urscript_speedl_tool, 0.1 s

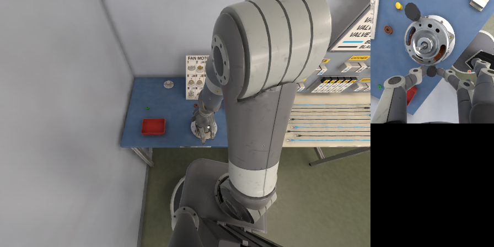R 83 735 386, -6 99 12, 44 14 -89, 21, tips 0 -25 176, 30 100 174, 0 19 177, -30 100 174. Base. Camera 873, 0 88 47, 100 0 0

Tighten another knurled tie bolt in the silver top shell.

speedl(in_tool([-0.003, -0.006, -0.002, -0.20, -0.14, -1.03]), a=5)
rq_move(223)
set_thumb([0.000, -0.025, 0.005])
set_index([0.000, 0.000, 0.000])
set_middle([0.000, 0.021, 0.001])
set_ring([0.000, 0.000, 0.000])
set_base([0.000, 0.000, 0.00])
